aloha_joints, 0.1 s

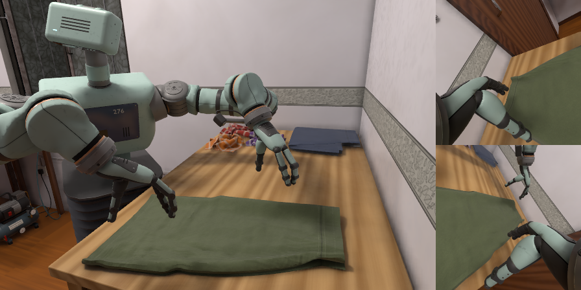R joints 93 44 -51 83 115 -84 9, 608 -22 901, 0 0 -100, 31 95 0, 81, tips 13 -11 103, 18 86 105, 3 90 105. L joints 73 70 -36 110 90 -108 87, 607 271 901, 1 7 -100, -100 -8 -1, 81, tips 13 9 104, 18 -87 105, 3 -88 105. Torso joints 117. Base. Camera 1046 -102 1160, -84 45 -31, 49 87 -4
[1.281, 1.219, -0.625, 1.912, 1.568, -1.879, 1.513, 1.00, 0.013, 0.009, 0.104, 0.018, -0.087, 0.105, 0.003, -0.088, 0.105, 1.631, 0.762, -0.897, 1.451, 2.015, -1.458, 0.155, 1.00, 0.013, -0.011, 0.103, 0.018, 0.086, 0.105, 0.003, 0.090, 0.105, 0.117, 0.000, 0.000, 0.000]

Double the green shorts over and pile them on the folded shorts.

[1.323, 1.253, -0.694, 2.011, 1.634, -2.006, 1.820, 1.00, 0.013, 0.009, 0.104, 0.018, -0.088, 0.105, 0.003, -0.088, 0.105, 1.665, 0.723, -0.939, 1.433, 1.897, -1.401, 0.305, 0.99, 0.013, -0.011, 0.103, 0.018, 0.089, 0.104, 0.003, 0.089, 0.105, 0.117, 0.000, 0.000, 0.000]
